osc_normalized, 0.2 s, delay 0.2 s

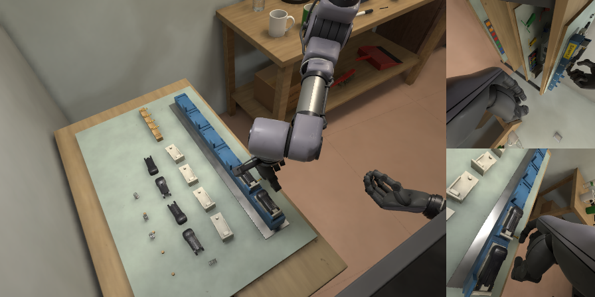R 222 -312 73, 15 41 -90, -76 -53 -37, 16, tips 15 24 109, 23 68 110, 5 44 74, -11 40 66, -27 38 59. L 100 -61 41, -45 -80 40, -11 50 86, 10, tips 15 -34 124, 22 -59 125, 5 -59 125, -12 -60 122, -31 -61 110. Base. Camera 614 -269 707, -57 -25 -78, -34 94 -5

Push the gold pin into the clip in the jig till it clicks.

[0.029, -0.025, 0.002, 0.000, 0.000, 0.000, 0.65, 0.000, 0.000, 0.000, 0.000, 0.000, 0.000, 0.000, 0.000, 0.000, 0.000, 0.000, 0.000, 0.000, 0.000, 0.000, 0.000, 0.000, 0.000, 0.000, 0.000, 0.000, 0.80, 0.000, 0.000, 0.000, 0.000, 0.000, 0.000, 0.000, 0.000, 0.000, 0.000, 0.000, 0.000, 0.000, 0.000, 0.000, 0.000, 0.000, 0.000]
